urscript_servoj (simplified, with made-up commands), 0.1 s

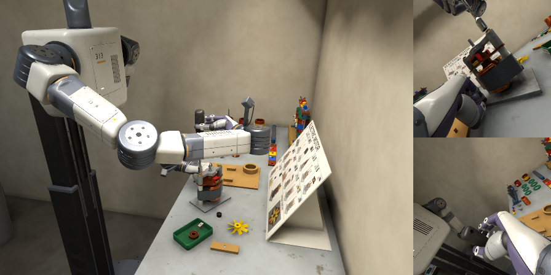R joints 59 13 -62 53 137 -107 -6, 442 -11 323, -99 4 -9, 4 100 -6, 26, tips 15 22 125, 24 63 126, 6 63 126, -10 43 56, -22 41 51. L joints -21 -4 -10 95 -12 2 4, 463 91 16, 63 -11 -77, -76 13 -64, 0, tips 21 -44 80, 17 -51 125, 6 -44 74, -10 -41 66, -22 -39 60. Torso joints 905. Base. Camera 668 -846 644, -22 89 -39, 97 24 -1
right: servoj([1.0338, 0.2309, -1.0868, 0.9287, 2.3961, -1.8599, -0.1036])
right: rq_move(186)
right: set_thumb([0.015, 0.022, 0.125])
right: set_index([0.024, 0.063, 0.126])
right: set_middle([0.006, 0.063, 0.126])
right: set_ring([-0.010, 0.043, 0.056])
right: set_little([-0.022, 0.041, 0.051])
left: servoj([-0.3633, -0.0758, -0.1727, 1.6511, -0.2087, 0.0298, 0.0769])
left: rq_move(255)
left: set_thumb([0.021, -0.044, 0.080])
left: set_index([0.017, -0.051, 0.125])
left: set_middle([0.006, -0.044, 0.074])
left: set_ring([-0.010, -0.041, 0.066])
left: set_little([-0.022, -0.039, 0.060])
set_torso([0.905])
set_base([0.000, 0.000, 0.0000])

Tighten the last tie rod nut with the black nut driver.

right: servoj([1.0366, 0.2195, -1.0887, 0.8931, 2.3889, -1.8759, -0.1229])
right: rq_move(227)
right: set_thumb([0.016, 0.051, 0.117])
right: set_index([0.023, 0.053, 0.123])
right: set_middle([0.005, 0.048, 0.119])
right: set_ring([-0.010, 0.044, 0.056])
right: set_little([-0.021, 0.041, 0.051])
left: servoj([-0.3444, -0.0754, -0.1648, 1.6060, -0.2087, 0.0265, 0.0762])
left: set_index([0.016, -0.050, 0.124])
left: set_little([-0.022, -0.039, 0.059])
set_torso([0.904])
set_base([0.000, 0.000, 0.0002])
